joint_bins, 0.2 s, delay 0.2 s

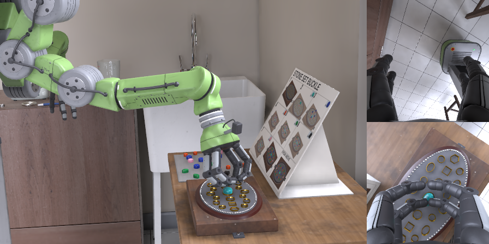R joints 42 -34 86 44 137 92 -78, 375 -549 65, 7 -42 -91, -99 -17 0, 3, tips 18 -11 131, 18 8 131, -18 8 131, -18 -8 131. L joints 49 -40 69 84 62 -151 103, 277 426 87, 0 0 -100, 0 -100 0, 126, tips 18 74 147, 18 -74 147, -18 -74 147, -18 74 147. Torso joints 759. Base. Camera -367 -1688 541, 46 86 -23, 87 -48 -4

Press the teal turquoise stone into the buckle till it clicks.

129 132 122 126 130 123 130 0 128 127 127 128 128 128 128 128 128 128 128 128 128 128 128 128 128 128 128 255 128 128 128 128 128 128 128 128 128 128 128 128 128 128 128 128
